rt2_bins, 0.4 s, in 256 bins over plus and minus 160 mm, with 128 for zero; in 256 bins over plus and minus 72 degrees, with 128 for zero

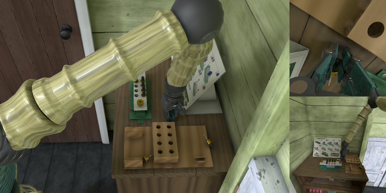R 621 -503 851, 9 6 -99, -58 81 0, 12. Base. Camera -162 -662 1852, 63 22 -74, 33 -94 0

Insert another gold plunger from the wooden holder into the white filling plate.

0 128 134 159 116 118 147 238 128 128 128
